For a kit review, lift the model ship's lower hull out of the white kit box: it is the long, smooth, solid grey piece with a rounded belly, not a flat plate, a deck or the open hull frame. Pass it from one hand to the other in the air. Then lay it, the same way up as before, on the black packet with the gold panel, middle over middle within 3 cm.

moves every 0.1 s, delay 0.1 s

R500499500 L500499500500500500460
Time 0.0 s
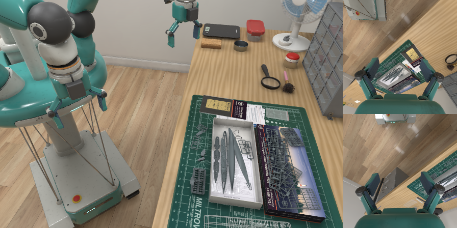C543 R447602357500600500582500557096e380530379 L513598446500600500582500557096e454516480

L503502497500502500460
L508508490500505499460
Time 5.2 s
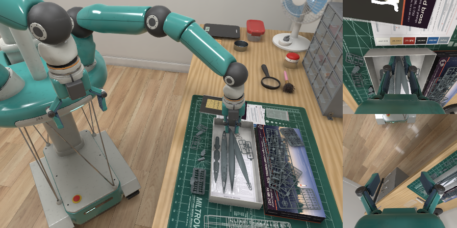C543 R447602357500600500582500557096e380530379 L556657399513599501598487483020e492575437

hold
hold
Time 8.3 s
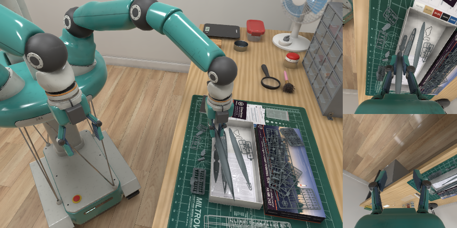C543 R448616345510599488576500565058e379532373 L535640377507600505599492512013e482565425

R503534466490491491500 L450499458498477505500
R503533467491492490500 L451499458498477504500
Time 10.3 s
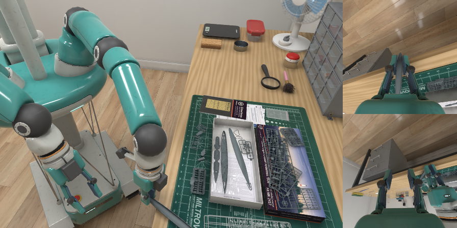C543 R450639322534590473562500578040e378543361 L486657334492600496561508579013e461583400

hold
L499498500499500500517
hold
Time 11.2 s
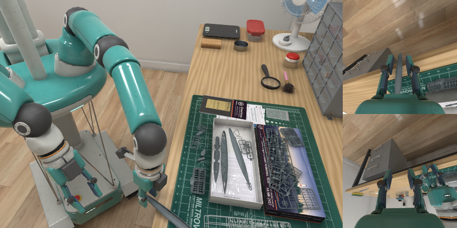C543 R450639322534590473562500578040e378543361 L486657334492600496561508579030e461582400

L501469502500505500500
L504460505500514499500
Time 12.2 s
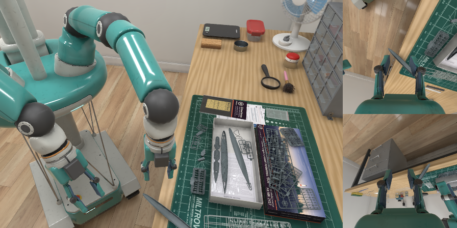C543 R453639323534590473562500578040e380544361 L494638341495600497600506508050e465568406

R546506513 L511492510499535498500
R549506514 L511492510499535498500
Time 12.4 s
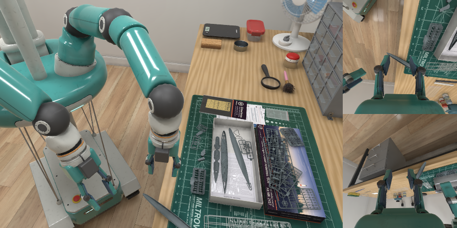C543 R461640325534590473562500578040e386548363 L497636343496600497598504483050e466567407

R548510514 L512492511500534498500
R544517512499500499500 L512492511500534498500
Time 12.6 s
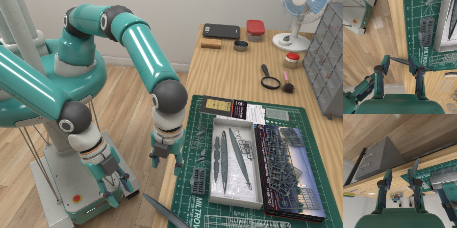C543 R472642328534590473562500578040e393555366 L499635345496600498591502458050e467565409

R532521509 L512492510500534499500
R516519505 L511492510500534499500
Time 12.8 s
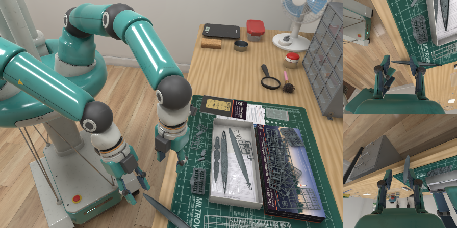C543 R482646331534590473562500578040e401564370 L502634347497600498577501436050e468564410

R505513501 L511492511500535498500
R501506500 L511491511500535498500
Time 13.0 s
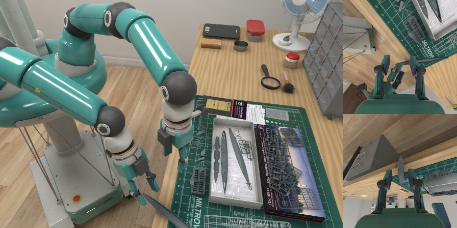C543 R486651332534590473562500578040e404570371 L504632349497600499558501419050e469564411

L511492511500534499500
R500499500 L511492510500532499500
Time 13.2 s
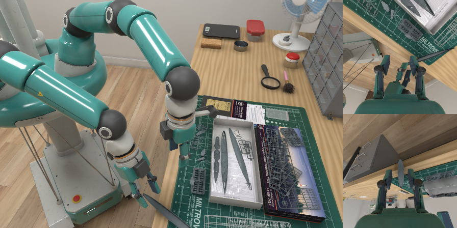C543 R486653332534590473562500578040e404572371 L507631352499600500535500406050e470562413

L509493508500528499500
L506495506500521499500
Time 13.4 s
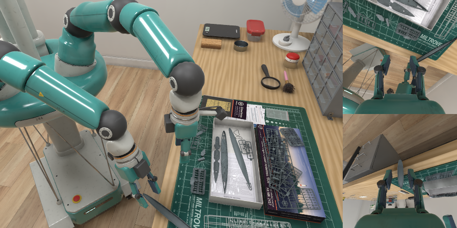C543 R487653332534590473562500578040e404572371 L509630353499600500517500401050e471562414

L504496504500512499500
L502497502500505500500
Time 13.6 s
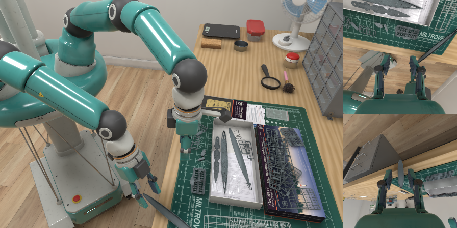C543 R487653332534590473562500578040e404572371 L511629355500600500498500400050e472561415

hold
hold
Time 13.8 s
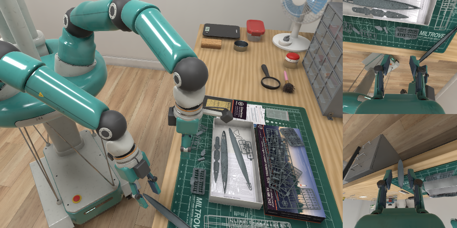C543 R486653332534590473562500578040e404572371 L512628355500600500490500400050e472561415

hold
R499506502500501500494
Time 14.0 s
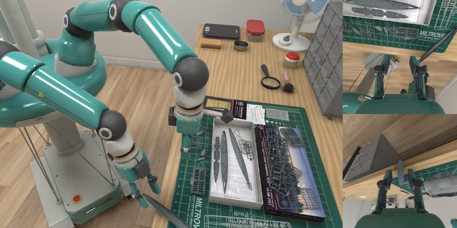C543 R487653332534590473562500578040e404572371 L512628355500600500490500400050e472561415

R498513504
R498514504500501500500
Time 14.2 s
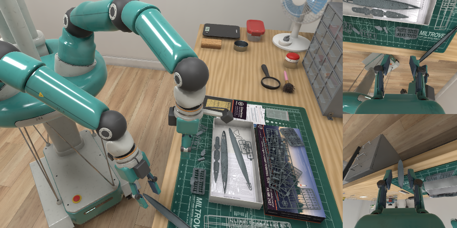C543 R486654332534590473563500578040e405572371 L512628355500600500490500400050e472561415

R498511503
R498506502
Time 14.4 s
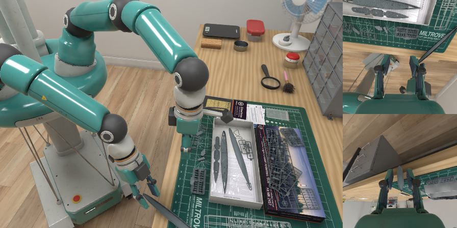C543 R486657333534590472563500577034e405574371 L512628355500600500490500400050e472561415

R499501501
hold
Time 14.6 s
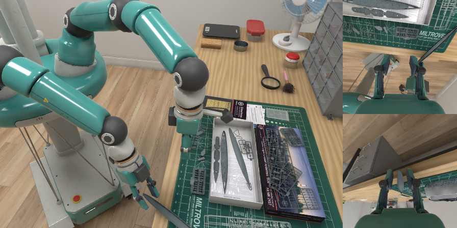C543 R486659333534590472563500577034e405575371 L512628355500600500490500400050e472561415

R500498501500500500474
hold
hold
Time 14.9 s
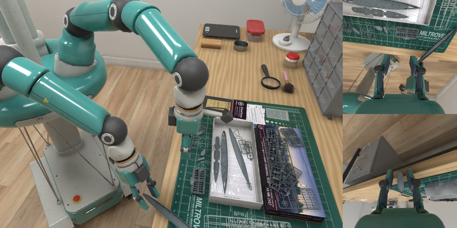C543 R486659333534590472563500577034e405575371 L512628355500600500490500400050e472561415

hold
hold
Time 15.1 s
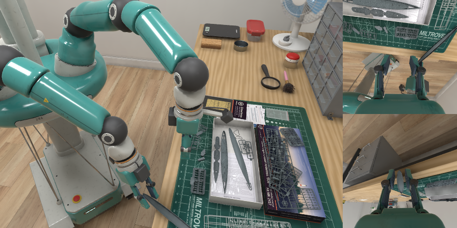C543 R486659334534590472563500577020e405575371 L512628355500600500490500400050e472561415

hold
R499497500
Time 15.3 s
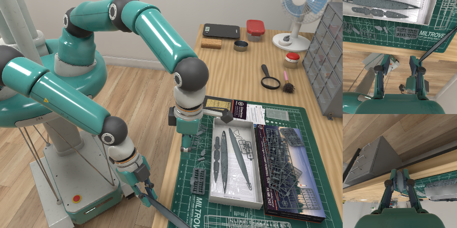C543 R486659334534590472563500577014e405575371 L512628355500600500490500400050e472561415

R499490500
R500480501
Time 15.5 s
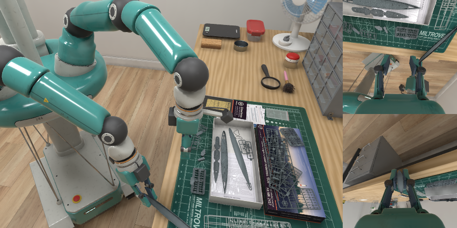C543 R486659333534590472563500577014e405574371 L512628355500600500490500400050e472561415

R500470506500497500500
R499465512500492500500
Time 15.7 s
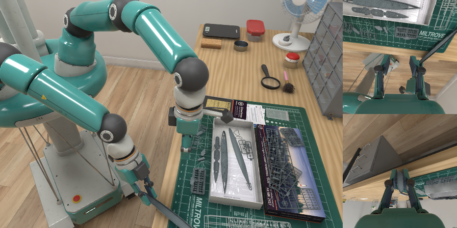C543 R486655333534590472563500577014e405572371 L512628355500600500490500400050e472561415

R498473518500488500500
R498484523500485500500
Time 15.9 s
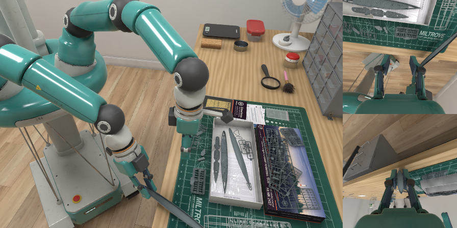C543 R486648336536590474559500581014e403566372 L512628355500600500490500400050e472561415

R498491524500483500500
R498491524500483500500
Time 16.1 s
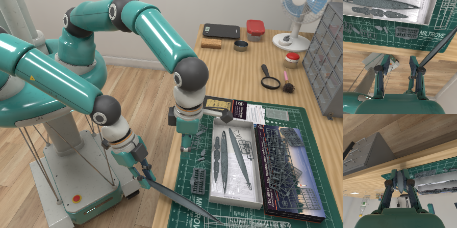C543 R485645341538590478550500587014e401561373 L512628355500600500490500400050e472561415

R498492525500483500500
R498491526500483500500
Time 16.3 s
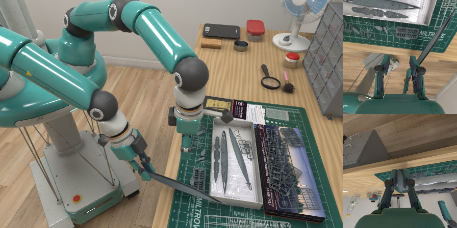C543 R485643346541590483538500592014e400557373 L512628355500600500490500400050e472561415

R498488524501484500500
R498484522501485500500
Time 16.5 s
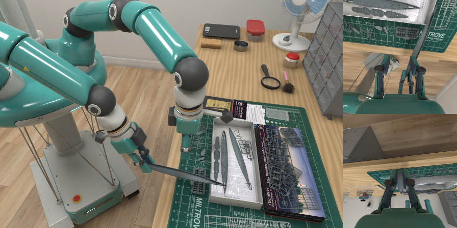C543 R485642351543590488526500597014e399554374 L512628355500600500490500400050e472561415

R498479516500489500500
R499477509500494501500
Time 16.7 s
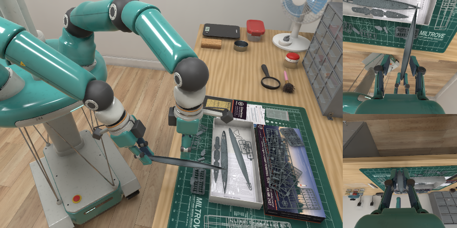C543 R484638356544590493515500599014e398551375 L512628355500600500490500400050e472561415

R499480504
R499484501
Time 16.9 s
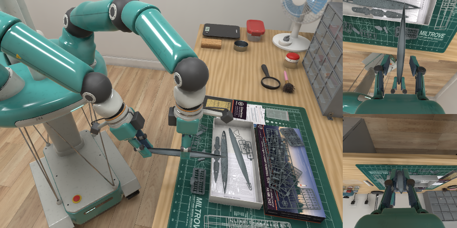C543 R484634358544590495510500599014e396548376 L512628355500600500490500400050e472561415

R500491500
R500496500
